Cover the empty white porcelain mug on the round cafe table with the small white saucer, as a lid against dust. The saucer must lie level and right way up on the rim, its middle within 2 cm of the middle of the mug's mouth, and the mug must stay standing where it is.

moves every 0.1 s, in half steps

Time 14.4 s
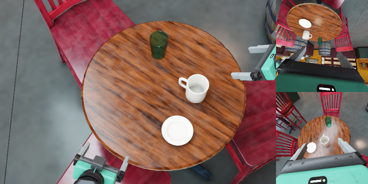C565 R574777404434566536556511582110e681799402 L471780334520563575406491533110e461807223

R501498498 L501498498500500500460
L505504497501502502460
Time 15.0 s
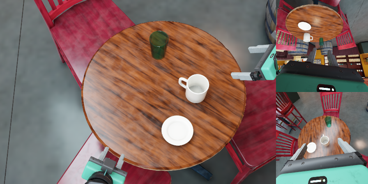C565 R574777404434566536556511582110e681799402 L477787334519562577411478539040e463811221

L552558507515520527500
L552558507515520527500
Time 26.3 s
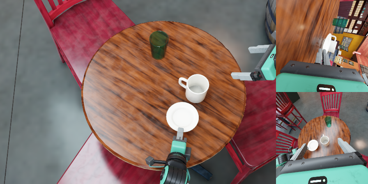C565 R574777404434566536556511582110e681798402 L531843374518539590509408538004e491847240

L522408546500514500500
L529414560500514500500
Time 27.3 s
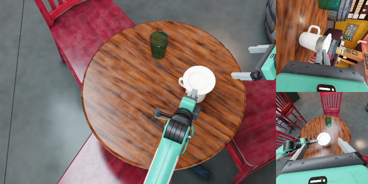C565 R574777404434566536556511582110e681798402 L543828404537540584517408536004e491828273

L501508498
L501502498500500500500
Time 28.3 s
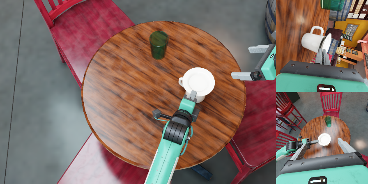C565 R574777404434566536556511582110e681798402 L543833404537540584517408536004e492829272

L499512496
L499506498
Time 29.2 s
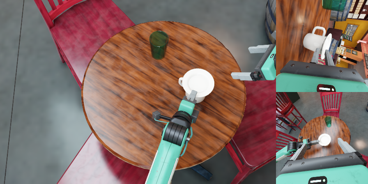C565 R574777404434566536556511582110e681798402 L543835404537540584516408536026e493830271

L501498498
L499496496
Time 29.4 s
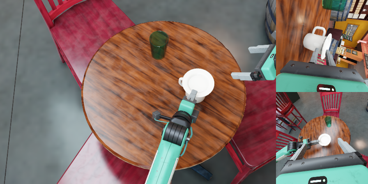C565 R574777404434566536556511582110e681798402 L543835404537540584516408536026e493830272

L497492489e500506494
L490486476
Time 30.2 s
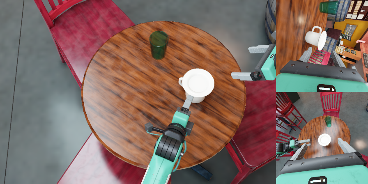C565 R574777404434566536556511582110e681798402 L536821387536539584517408536070e483829260

L491468474
L496482486
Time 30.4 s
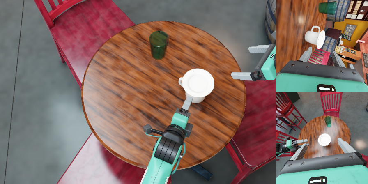C565 R574777404434566536556511582110e681798402 L535819385537540584517408536070e481827258

L498492493
hold
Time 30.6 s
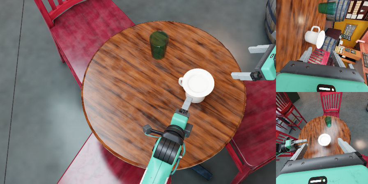C565 R574777404434566536556511582110e681798402 L535818385537540584517408536070e481827258

hold
hold
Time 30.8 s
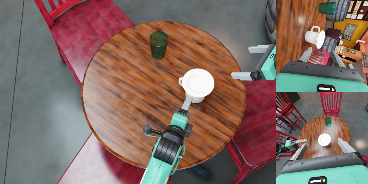C565 R574777404434566536556511582110e681798402 L535818385537540584517408536070e481827258

hold
hold
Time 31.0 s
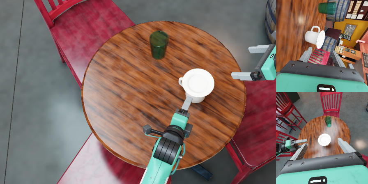C565 R574777404434566536556511582110e681798402 L535818385537540584517408536070e481827258

hold
hold
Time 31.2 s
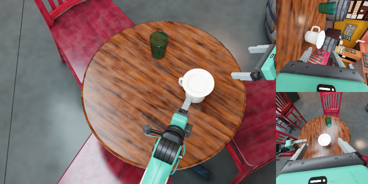C565 R574777404434566536556511582110e681798402 L535818385537540584517408536070e481827258

done
